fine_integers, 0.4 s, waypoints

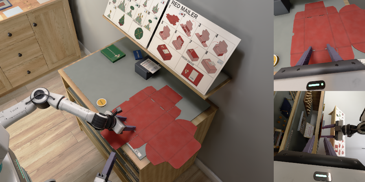R 521 -91 5, 82 58 0, 0 0 100, 40. L 689 13 27, 64 5 -77, 9 -100 1, 67. Base. Camera 319 -592 1190, 36 51 -78, 81 -58 -1
52108,-9099,481,8492,16438,16487,4022,68948,1325,2749,-29294,-1377,-10561,6656,0,0,0

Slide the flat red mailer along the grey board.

52143,-9109,467,8512,16446,16477,4022,63052,1289,1863,-29477,-1002,-10153,6653,-6,-5,-2
